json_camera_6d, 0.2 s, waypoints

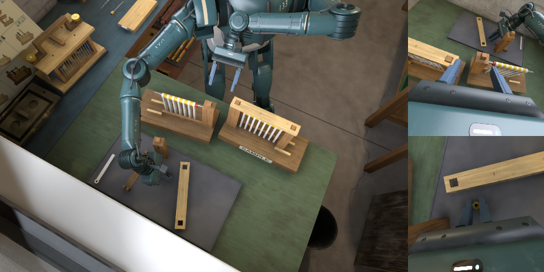R -135 153 1052, 50 37 79, -5 92 -40, 15. L 62 -177 948, -26 91 34, -95 -30 9, 68. Base. Camera 1907, 1 -38 -92
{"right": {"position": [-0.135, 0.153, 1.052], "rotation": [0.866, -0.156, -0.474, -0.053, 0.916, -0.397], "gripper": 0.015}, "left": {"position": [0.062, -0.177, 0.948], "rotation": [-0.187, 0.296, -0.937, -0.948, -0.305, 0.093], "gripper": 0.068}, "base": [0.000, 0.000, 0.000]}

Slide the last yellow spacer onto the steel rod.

{"right": {"position": [-0.135, 0.151, 1.044], "rotation": [0.866, -0.150, -0.476, -0.057, 0.918, -0.393], "gripper": 0.000}, "left": {"position": [0.062, -0.177, 0.948], "rotation": [-0.188, 0.297, -0.936, -0.948, -0.306, 0.093], "gripper": 0.068}, "base": [0.000, 0.000, 0.000]}
